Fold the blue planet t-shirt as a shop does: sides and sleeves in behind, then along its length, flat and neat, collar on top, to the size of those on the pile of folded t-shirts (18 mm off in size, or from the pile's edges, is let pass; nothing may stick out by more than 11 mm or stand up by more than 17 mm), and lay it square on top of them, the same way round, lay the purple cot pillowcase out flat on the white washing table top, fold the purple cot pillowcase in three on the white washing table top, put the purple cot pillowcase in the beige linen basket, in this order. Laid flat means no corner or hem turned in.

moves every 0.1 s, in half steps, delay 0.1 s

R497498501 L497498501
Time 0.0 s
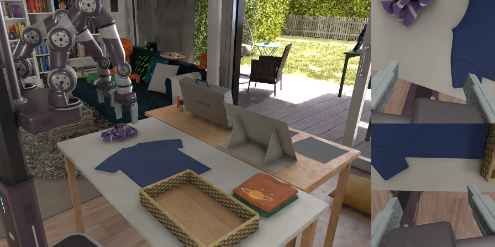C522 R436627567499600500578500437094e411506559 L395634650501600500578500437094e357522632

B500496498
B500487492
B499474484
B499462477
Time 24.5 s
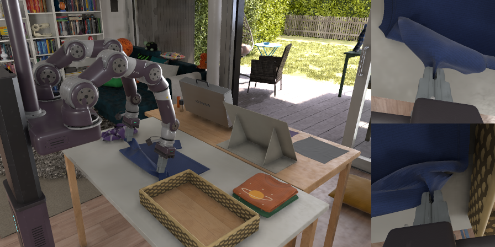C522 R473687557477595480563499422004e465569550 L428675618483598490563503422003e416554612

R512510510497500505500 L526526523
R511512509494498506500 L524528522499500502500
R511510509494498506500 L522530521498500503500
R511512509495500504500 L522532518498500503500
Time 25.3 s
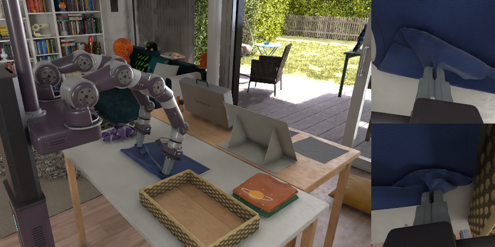C522 R479693562469591473563499423004e467583552 L439689628477596487563504422003e419576616

R502514501499500502500 L507534507500500500500
R502512501 L506526506500500500500
R502508501e504514505 L502518504
Re504504505 L500508500
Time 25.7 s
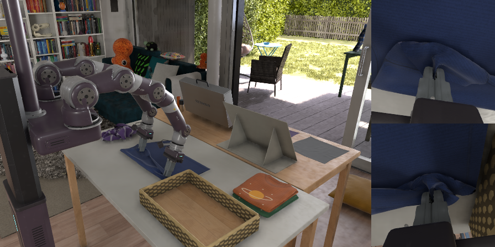C522 R480697563468590472563499422004e467588552 L441696630476596486562504422003e418587616

hold
hold
hold
hold
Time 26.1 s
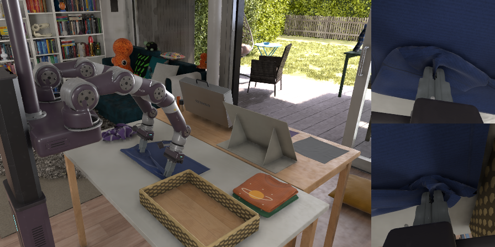C522 R480697563468591473563499422004e468588553 L442698630477596486562504422003e419588616

R497496498 L495492497
R495494497 L492484495
R494490494501500498500 L488474490501500498500
R491486492 L482468487
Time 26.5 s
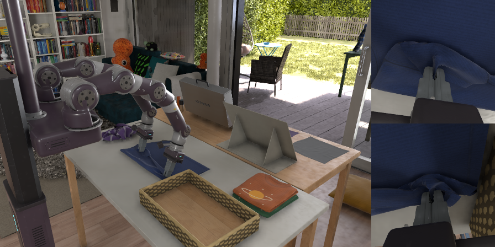C522 R479696563468591473563499422004e468588553 L441695629477596486563504422003e419585616

R489484491501500498500 L479464485501500498500
R489486491502500497500 L476462482501500498500
R488486490 L475464480503500499500
R488486490501498498500 L473468479503500499500
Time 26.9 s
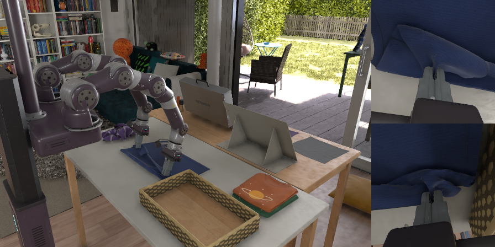C522 R477694561470592474563499422004e468582553 L436688626479597487563503422003e418574616

R486486489 L470468476
R482486487501500498500 L465468473500500500500
R481486486 L460470470501500498500
R479488485 L459472467
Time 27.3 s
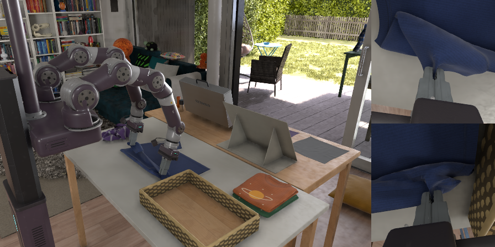C522 R474691559471592475563499423004e467577552 L430681620480597489563503422003e417563614

R481490486 L463476469501500498500
R482490487 L467480474
R489492491 L477488483
L490496494501500503500
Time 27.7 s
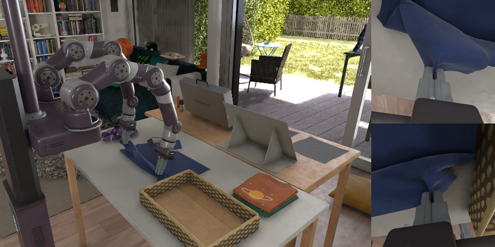C522 R470689556471592475563499423004e466572552 L422677614482598489563503422003e415555611

R501502503 L505506508499500506500e512514510
R507504507497500501500 L517518518495500508500
R512508510497500501500 L526528526495500508500
R513510513499500502500 L530532528496500507500
